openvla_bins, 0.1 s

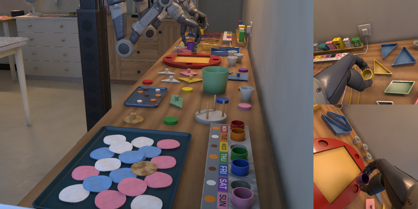R 164 -298 1581, 6 97 22, 99 -8 11, 30, tips 15 25 124, 23 69 126, 6 69 125, -10 43 56, -22 41 51. L 275 -469 2037, 1 100 -7, -99 0 -13, 29, tips 16 -24 124, 23 -68 126, 6 -68 125, -10 -43 56, -22 -42 51. Base. Camera 384, -1 -94 -35

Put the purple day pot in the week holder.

128 128 128 128 128 128 39 128 128 128 128 128 128 128 128 128 128 128 128 128 128 128 128 128 128 128 128 128 38 128 128 128 128 128 128 128 128 128 128 128 128 128 128 128 128 123 128
